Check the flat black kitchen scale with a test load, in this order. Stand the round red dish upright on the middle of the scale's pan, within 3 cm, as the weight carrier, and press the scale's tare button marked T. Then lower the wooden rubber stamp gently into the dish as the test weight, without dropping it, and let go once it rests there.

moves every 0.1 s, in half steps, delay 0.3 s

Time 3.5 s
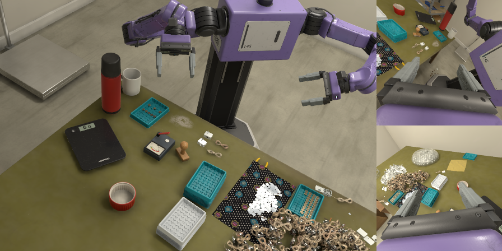C547 R520700487509548413400503491094e479731585 L637725514413547514500472596094e729707578

hold
R500502498
R504510491506496499500
R508528475512492501500
R513550458523486499500
R519576441533480499500
R520600427542478497500
R520626418548476494500
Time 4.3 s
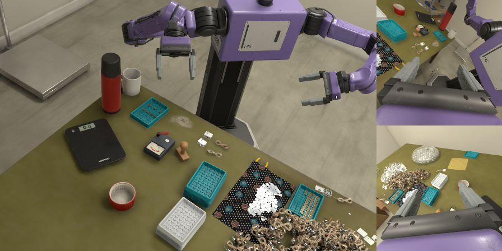C547 R520702485511551415401503489094e479730584 L637725514413547514500472596094e729707578

R513648415551480493500
R502666415553484491500
R486676415551492493500
R467680417548500494500e536426412
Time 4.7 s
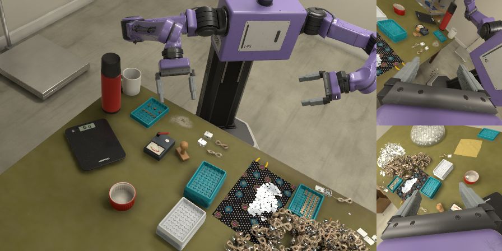C547 R524719473522569431403509478094e479722578 L637725514413547514500472596094e729708578

R448676421539508498500e548436402
R433664424532514503500e559450398
R419642423521518509500e566460402
R408614425511520515500e570476407
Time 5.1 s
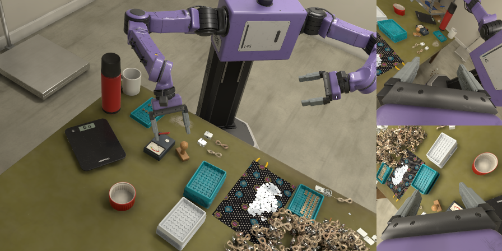C547 R521747459527585455404519478094e482708567 L637725514413547514500472596094e729707578

R408586425502518521500e570490415
R416558426493516523500e568494423
R427536431489512524500e564498434
R442518438487510522500e554502448
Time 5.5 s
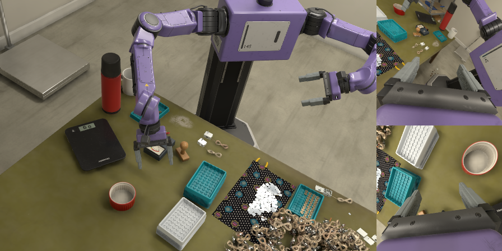C547 R509770447520591464402517489094e492701550 L637726514413547514500472596094e729708578

R458506450488506518500e543504462
R473500463491504512500
R486498479
hold
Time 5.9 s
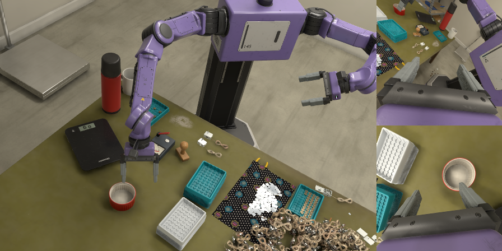C547 R498776436506591459400505495094e503700539 L637725514413547514500472596094e729708578

hold
hold
R500518492500500502471
R500536482500500502460
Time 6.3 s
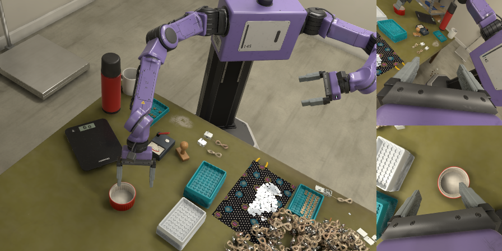C547 R495776432502590456400500496094e507701536 L637725514413547514500472596094e729707578

R500556473500500500460
R501562469500500500485
R500558473
R500546480
R501528488
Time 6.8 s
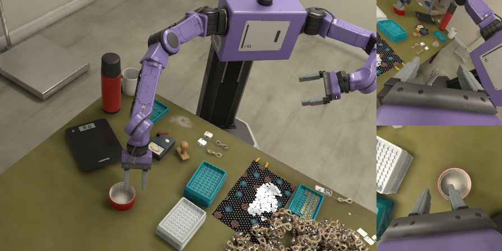C547 R495780430502590456400500496045e510706533 L637725514413547514500472596094e729707578

hold
hold
R500500500498500500460
R500498500
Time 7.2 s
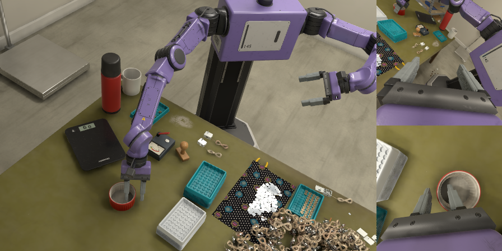C547 R495789427502590456400500496040e516717529 L637725514413547514500472596094e729707578

hold
R502500500500500500500
R502498500
R502484500
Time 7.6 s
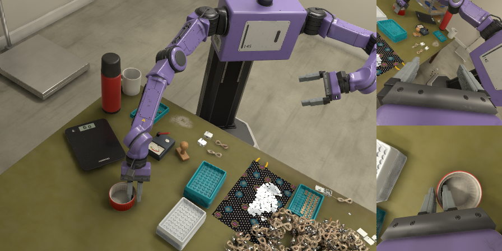C547 R495789426502590455400500496010e517717529 L637725514413547514500472596094e729707578

R500466500
R500446500
R498438500
R500450502
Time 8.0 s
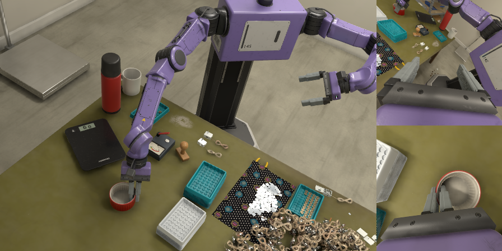C547 R495789426502590456400500496010e516717529 L637725514413547514500472596094e729708578

R500470502
R500488500
hold
hold
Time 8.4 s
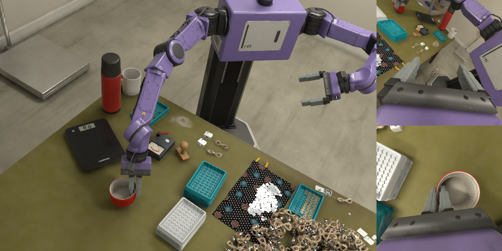C547 R495780426502590455400500496010e514711530 L637725514413547514500472596094e729707578

hold
hold
R489494514500508502500
R477490530502516502500
R463484549502528502500
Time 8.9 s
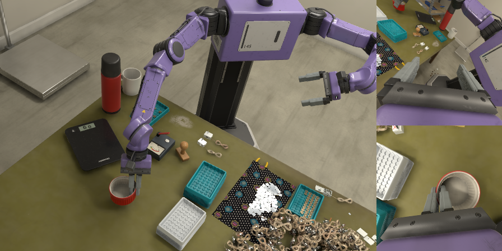C547 R495779426502590456400500496010e514710530 L637725514413547514500472596094e729707578

R455484564502536502500
R450486569500544502500
R450490571502546502500e470434545
R450494569502548502500
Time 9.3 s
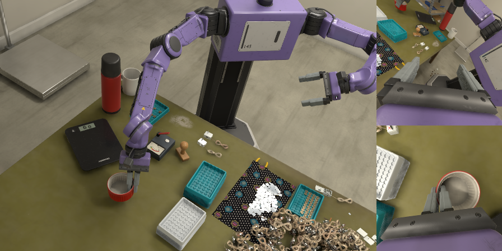C547 R492778430498590456400499503010e510705533 L637726514413547514500472596094e729707578

R451496567502548502500
R451496567502550502500
R451496565502550502500
R451496567502550502500
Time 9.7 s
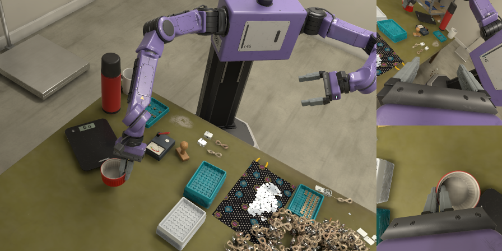C547 R485776439488590457403499524010e503695540 L637725514413547514500472596094e729707578

R450496569503548505500
R447498572503548505500
R445498576503548505500e509466514
R444502578502542502500e504468517
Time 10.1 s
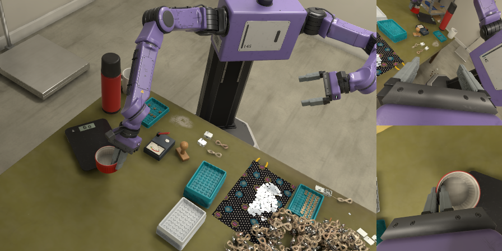C547 R476776451475590464415498553010e502688544 L637725514413547514500472596094e729707578

R444508578502534502500
R452520571
R461530559
R473536539
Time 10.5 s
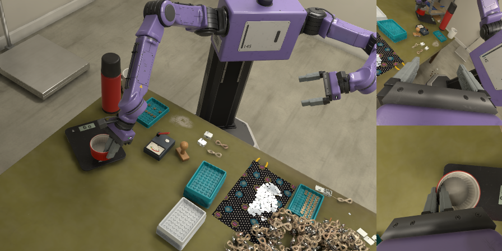C547 R467776463465589472432496573010e503682547 L637726514413547514500472596094e729708578

R485534523
R494526509
R499516504
R500510502
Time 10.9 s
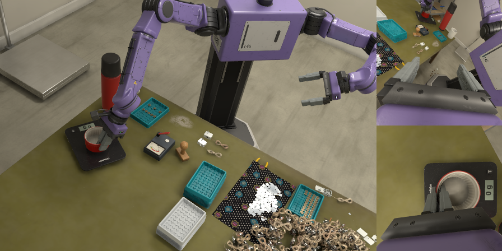C547 R460781473462589476438495578010e501681551 L637725514413547514500472596094e729707578

R502506500
hold
hold
R500502500500502500500
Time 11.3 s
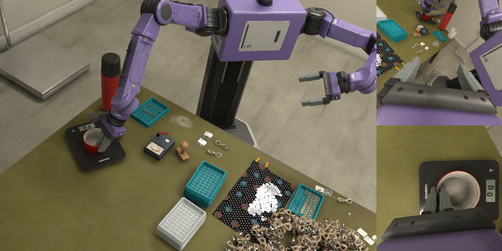C547 R459784474462589476438495578010e500683550 L637726514413547514500472596094e729707578

hold
hold
hold
R500500500
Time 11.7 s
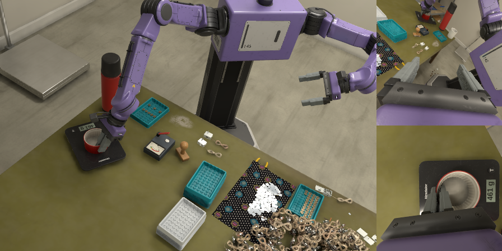C547 R459785474462589476438495578010e500683550 L637725514413547514500472596094e729707578

hold
hold
hold
R500498500
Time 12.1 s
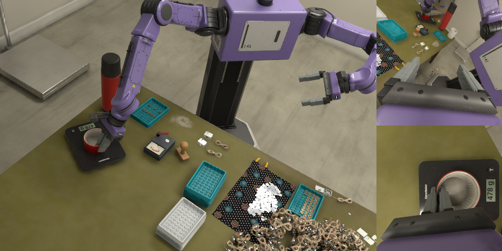C547 R459785474462589476439495579010e500683550 L637725514413547514500472596094e729707578

hold
hold
hold
R500500500500500500524
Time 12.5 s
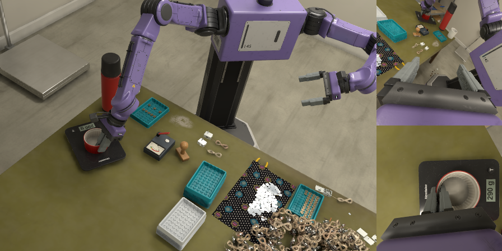C547 R459785474462590476439495579010e500683550 L637725514413547514500472596094e729707578

hold
hold
hold
R500494500
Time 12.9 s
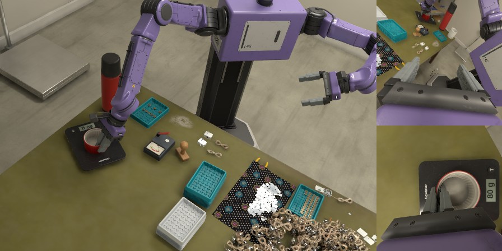C547 R459785474462590476439495579011e500683550 L637725514413547514500472596094e729707578

R500468500
R497440503500502500500
R483414513498514502500
R465412527497526503500
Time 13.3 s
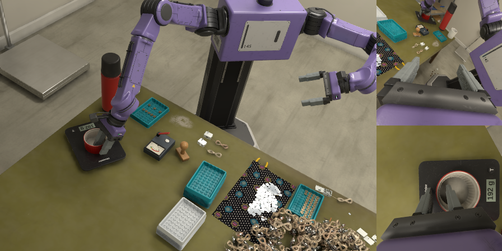C547 R459785474462590476439495579034e500683550 L637725514413547514500472596094e729707578

R442436543495538505500
R427468554496546507466
R419494560496548507500
R419504560496550507500
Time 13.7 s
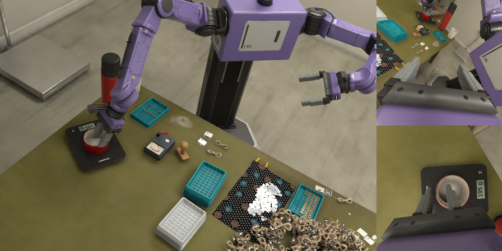C547 R457773476460589478443496582034e500677554 L637725514413547514500472596094e729707578

R421506561494550507500e502508490
R423508561494550507500
R423518561494550507500
R428534556496548507500
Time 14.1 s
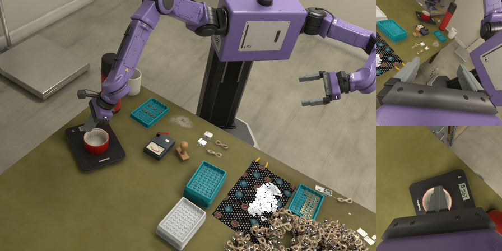C547 R447770483454587485463496593000e501675555 L637725514413547514500472596094e729707578

R445558543496542507500
R463572529497532505500
R482572515497520503500
R492558507
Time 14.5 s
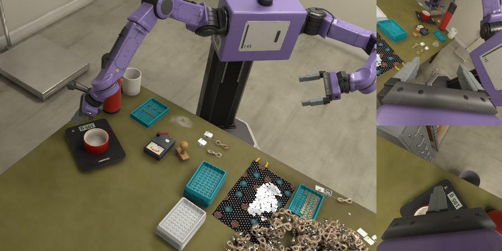C547 R434771493448585496490498600000e500679553 L638725514413547514500472596094e729708578

R500536502
hold
hold
hold
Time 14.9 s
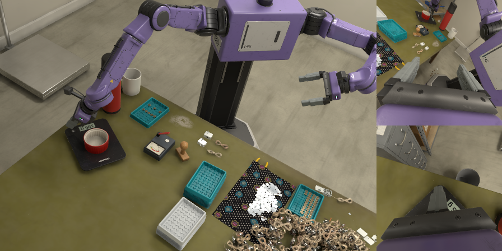C547 R428783498446584505509500600000e498687549 L637725514413547514500472596094e729708578

hold
R500502500
R500506500
R500508500
R500510500
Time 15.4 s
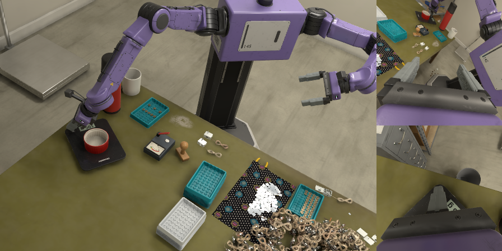C547 R428786498446584505509500600000e498688549 L637725514413547514500472596094e729708578

R500510500
R500510500
R500510500
R500514500
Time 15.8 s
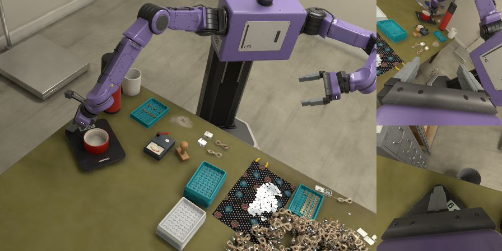C547 R428787498446584505509500600000e498689548 L637725514413547514500472596094e729708578

R500502500
hold
hold
hold
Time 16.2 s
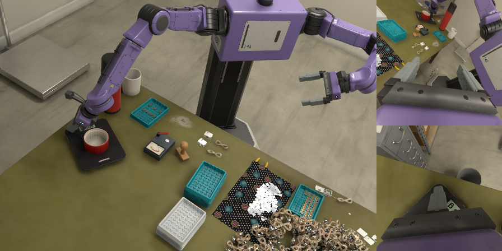C547 R428788498445584504509500600000e498690548 L638725514413547514500472596094e729708578

hold
R500502500
hold
R500490500
R500472500
R500456500
